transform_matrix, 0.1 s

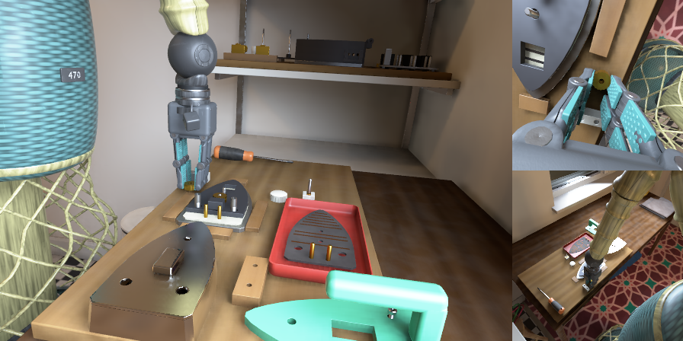R 474 2 42, 0 0 -100, -98 -17 0, 21. Camera 798 -593 280, -29 90 -31, 94 32 5
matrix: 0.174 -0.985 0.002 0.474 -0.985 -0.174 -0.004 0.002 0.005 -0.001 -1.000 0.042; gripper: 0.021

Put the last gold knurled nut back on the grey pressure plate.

matrix: 0.173 -0.985 0.002 0.485 -0.985 -0.173 -0.005 -0.002 0.005 -0.001 -1.000 0.059; gripper: 0.000
